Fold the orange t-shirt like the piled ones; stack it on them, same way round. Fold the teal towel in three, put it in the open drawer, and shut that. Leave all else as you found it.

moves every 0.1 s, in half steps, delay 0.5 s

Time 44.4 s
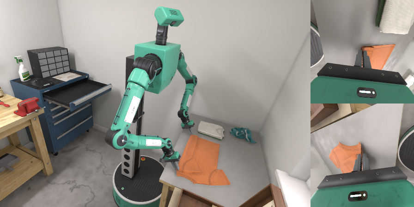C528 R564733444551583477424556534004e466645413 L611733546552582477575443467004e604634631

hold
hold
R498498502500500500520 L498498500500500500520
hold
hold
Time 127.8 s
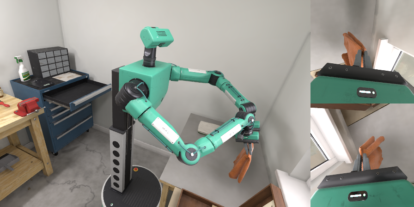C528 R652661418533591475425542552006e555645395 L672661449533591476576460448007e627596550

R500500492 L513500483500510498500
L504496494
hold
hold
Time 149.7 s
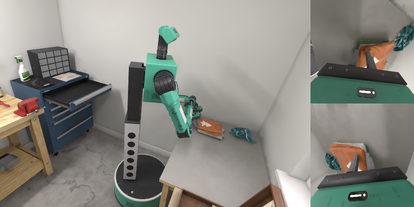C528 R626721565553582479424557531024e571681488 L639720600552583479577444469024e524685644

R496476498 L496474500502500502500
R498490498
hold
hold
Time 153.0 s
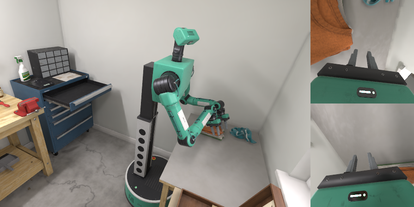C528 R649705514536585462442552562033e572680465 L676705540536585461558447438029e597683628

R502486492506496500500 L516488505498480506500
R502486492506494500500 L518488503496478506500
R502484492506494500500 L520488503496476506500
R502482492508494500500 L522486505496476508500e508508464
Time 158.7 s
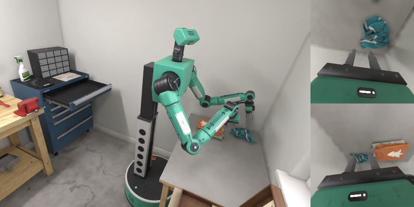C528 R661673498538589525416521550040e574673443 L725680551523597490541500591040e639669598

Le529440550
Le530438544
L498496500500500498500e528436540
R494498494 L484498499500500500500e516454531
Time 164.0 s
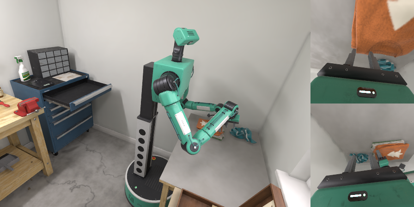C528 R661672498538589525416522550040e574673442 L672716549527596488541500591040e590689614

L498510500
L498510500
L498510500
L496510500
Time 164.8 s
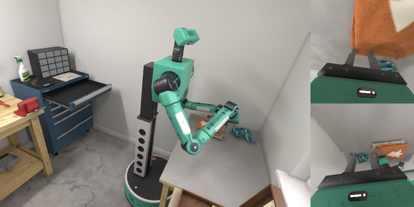C528 R661672498538589525416522550040e574673442 L673719549527596488541500591040e589689614

L496510502
L498510500
L498510500
L498510500
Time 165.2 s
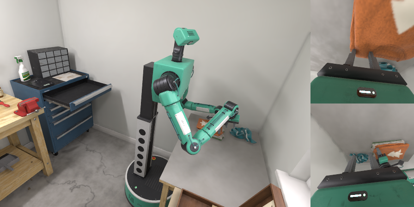C528 R661672498538589525416522550040e574673442 L673721549527596488541500591040e588689614

L498512500
L498496500
hold
hold
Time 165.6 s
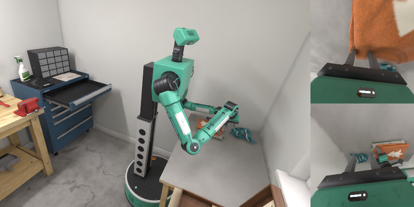C528 R661672498538589525416522550040e574673442 L673724549527596488541500591040e587690615

hold
hold
hold
L498482498500500498490
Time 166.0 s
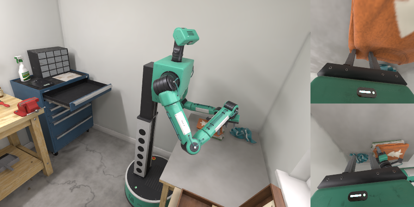C528 R661672498538589525416522550040e574673442 L673725549527596488541500591040e587689615

L498466498
L500456498
L502458498
L504460498
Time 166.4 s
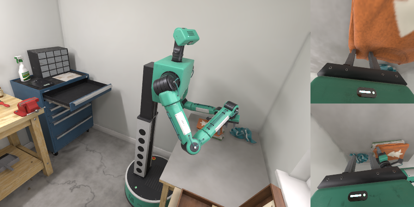C528 R661672498538589525416522550040e574673442 L673724549527596488541500591040e587690615

L508464500
L518466501
L526466501
L540466502
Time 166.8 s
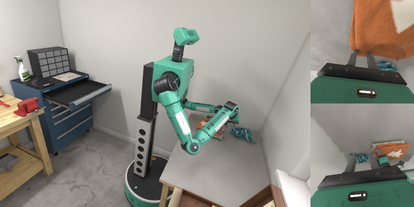C528 R661672498538589525416522550040e574673442 L673719549527595488541500591030e589689614

L552466505
L566466506
L574468508
L580470508
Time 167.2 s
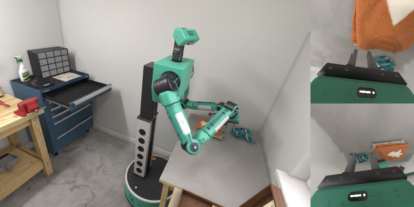C528 R661672498538589525416522550040e574673442 L675711549527595488541500591030e593689613

L580474506
L578478504
L574480502
L570482500
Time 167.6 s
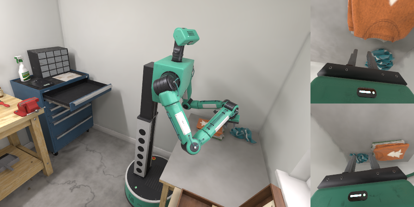C528 R661672498538589525416522550040e574673442 L686704549527595488541500591030e603687610

L566486500
L562488497
L560488497
L556488497
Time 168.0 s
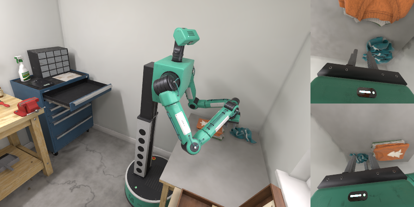C528 R661672498538589525416522550040e574673442 L704699551527596488541500591030e617682607

L554490497
L550492495
L546494495
L542494496
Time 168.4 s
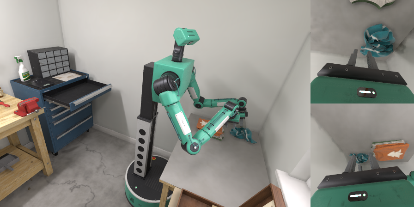C528 R661672498538589525416522550040e573673442 L719696551527596488541500591030e628677603

L538494496
L536496496
L534496496
L518496497
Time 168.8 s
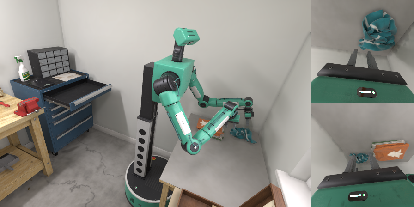C528 R661672498538589525416522550040e573673442 L731695550527596488541500591030e637671598

L504496498
hold
hold
hold
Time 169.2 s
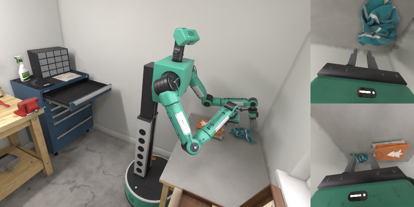C528 R661672498538589525416522550040e573673442 L740694549527595488541500591030e643666595

L525500489
L551502479
L564502474500502500500
L557504475
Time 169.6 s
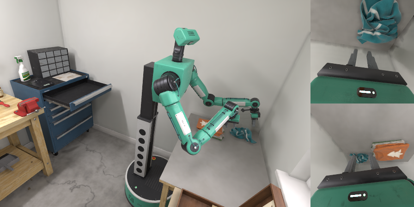C528 R661672498538589525416522550040e573673442 L743694549527595488541500591030e645664593

L535498486
L508496494500500500500
hold
hold
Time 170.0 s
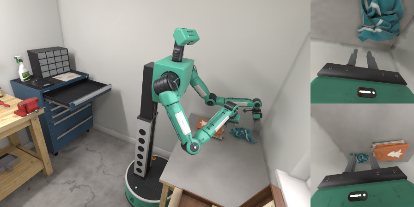C528 R661672498538589525416522550040e573673442 L749695547527595488541500591030e649660590

hold
hold
R498502498 L498500500
R496512500e502514500 L496510500e502510494
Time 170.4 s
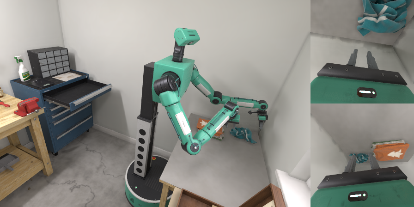C528 R661672498538589525416521550040e573674442 L757696544527596488541500591030e655652584

R496528500e502530500 L496526500e502528494
R498542500e502542500 L496544500e502538494
R500552498e498544500 L498552500e502538494
R498552500e496544500 L498550500e502538494
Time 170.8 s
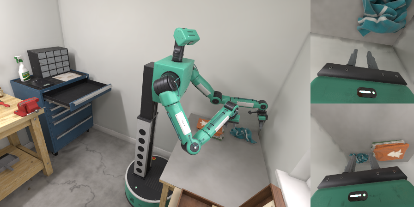C528 R661672498538589525416521550040e573674443 L757696544527596488541500591030e655652584

R496542500e500542500 L496540500e504536494
R496534500e504540500 L496534500e504536496
R498538500e502540500 L496538500e504536496
R498540500e502540500 L498538500e504534494
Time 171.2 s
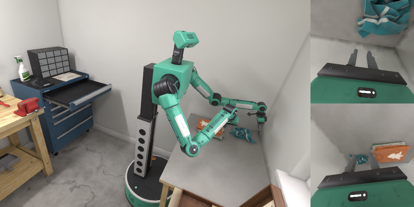C528 R661678498538589525416522550040e573679442 L757702544527596488541500591030e655658584

R498540500e502540500 L498538500e504534494
R498534498e504538498 L498532498e504534496
R498522500e510534501 L496522500e506532496
R496508500
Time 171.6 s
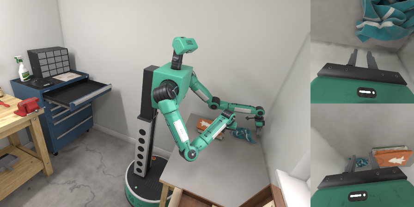C528 R661689498538589525416522550040e573689442 L757712544527596488541500591030e655667584

hold
hold
hold
hold
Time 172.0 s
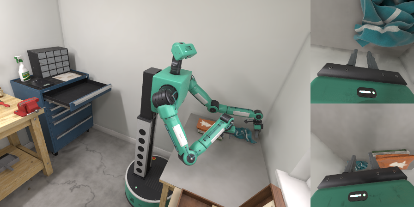C528 R661697498538589525416521550040e573697442 L757721544527596488541500591030e655676584

L500508498
L502518496
L502526496
L502530496
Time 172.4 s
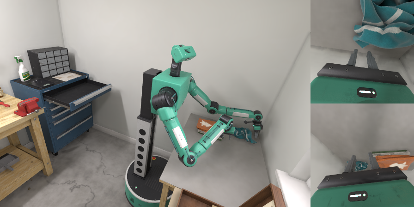C528 R661698498538589525416522550040e573700443 L757721544527596488541500591030e655678584

L500532498
L498532498
L496528500
L496522500
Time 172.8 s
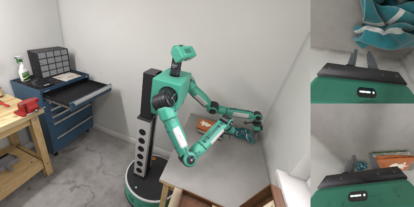C528 R661698498538589525416522550040e573700443 L758724544526596488541500591030e655678583

L496512500
hold
hold
hold
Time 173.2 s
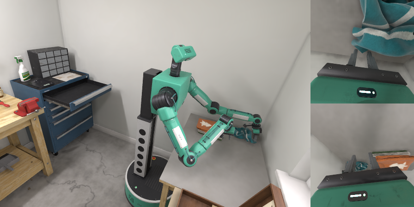C528 R661698498538589525416522550040e573700443 L758730543527596488541500591030e655678581

hold
L498498500
L498500500
L498502498
L498504498
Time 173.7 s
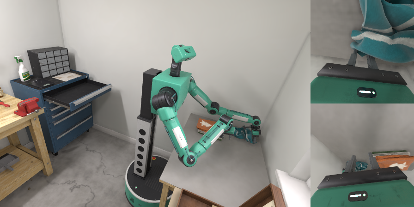C528 R661698498538589525416522550040e573700443 L758735543527596488541500591030e655678581

L498504500
L498504500
hold
hold
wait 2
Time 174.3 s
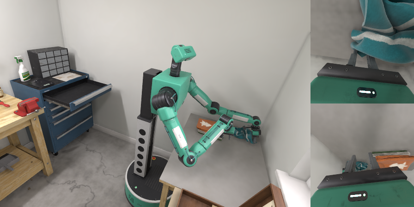C528 R661698498538589525416522550040e573700443 L759735543527596488541500591030e655677580

L498506500
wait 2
L496506502500498500490
L496506502500498500490
L496504502500500500490
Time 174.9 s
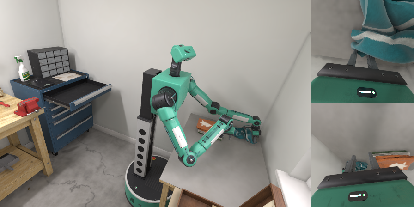C528 R661698498538589525416522550040e573700443 L759735543527596488541500591030e655677580

L496506502500500500490
L496506502500500500490
L496506502500500500494
L496506502502500500495
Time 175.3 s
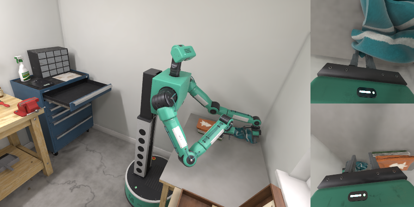C528 R661698498538589525416522550040e573700443 L759735543527596488541500591021e656677580

hold
L496506502500500500500
hold
hold
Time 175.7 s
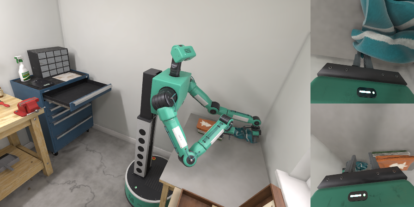C528 R661698498538589525416522550040e573700443 L759735543527595488541500591004e655677580

L496508502
hold
L496506502
hold
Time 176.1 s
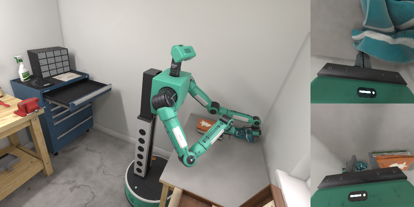C528 R661698498538589525416522550040e573700443 L759735543527595488541500591003e655677580

hold
hold
hold
hold
hold
hold
hold
L496508502
hold
L496506502
hold
hold
hold
hold
hold
hold
hold
hold
hold
hold
hold
hold
hold
hold
L496508502
hold
L496506502
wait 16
L492496502
L488484503
L486472503
L486462503
L486464501
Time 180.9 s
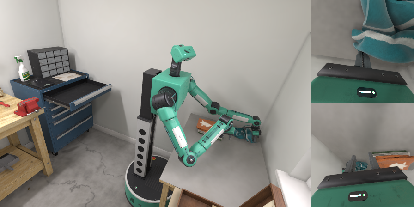C528 R661698498538589525416522550040e573700443 L759735543527595488541500591003e655677580

L498498500
L502512498
hold
hold
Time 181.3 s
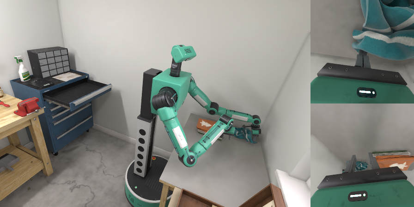C528 R661699498538589525416521550040e573700443 L758732543527595488541500591001e654679582

hold
L498496500500500502540
L500494500502500504540
L500494498504500504540
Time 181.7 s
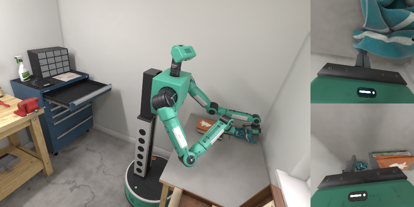C528 R661699498538589525416521550040e573700443 L757731543527596488541500591001e654680582

L500496498504500504524
L498498500502500506500
L496502502502500506500
L496508500
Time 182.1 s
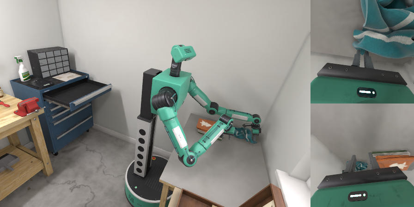C528 R661698498538589525416522550040e573700443 L757731543527596488541500591013e654679582

L496514500502500502500
L496518500
L498516500
L496508502
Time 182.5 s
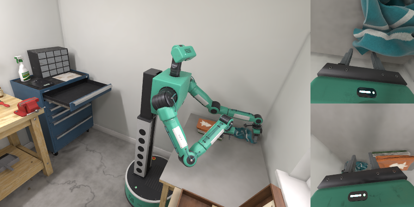C528 R661699498538589525416522550040e573700443 L757731543522597490541500591058e656676580

hold
L496498500
hold
hold
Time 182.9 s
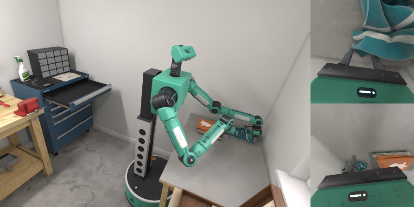C528 R661699498538589525416522550040e573700443 L758734543520597491541500591058e657674578

hold
L498500500
L498502500
L498504500
L496504500
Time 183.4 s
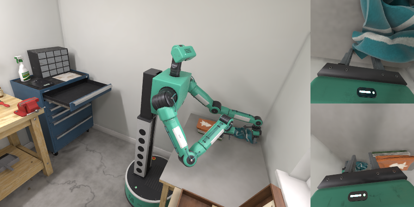C528 R661699498538589525416522550040e573700443 L758735543521597491541500591058e657674578

L496504500
hold
hold
L498506500
hold
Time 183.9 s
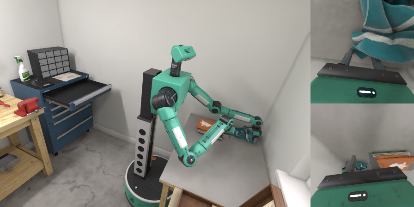C528 R661698498538589525416522550040e573700443 L758735543521597491541500591058e658673578

L496504500
hold
hold
hold
L496504500500500500490
